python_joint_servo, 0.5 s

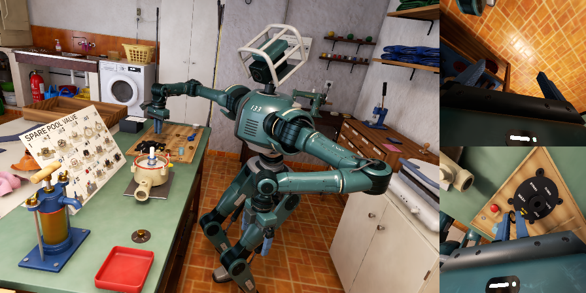R joints 90 69 -85 110 -88 95 12, 418 -332 955, 0 0 -100, 49 -87 0, 13. L joints 101 99 -116 129 -101 79 -149, 281 403 853, 0 0 -100, 0 100 0, 110. Torso joints 361. Base. Camera 737 931 1437, -44 -81 -38, -90 43 12
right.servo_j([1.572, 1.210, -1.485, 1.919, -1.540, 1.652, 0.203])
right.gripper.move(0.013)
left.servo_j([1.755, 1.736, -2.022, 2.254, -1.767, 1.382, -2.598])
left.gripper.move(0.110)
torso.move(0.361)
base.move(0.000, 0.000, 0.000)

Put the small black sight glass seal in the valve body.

right.servo_j([1.595, 0.860, -1.514, 1.863, -1.529, 1.634, 0.355])
right.gripper.move(0.007)
left.servo_j([1.757, 1.738, -2.021, 2.255, -1.765, 1.385, -2.599])
torso.move(0.360)
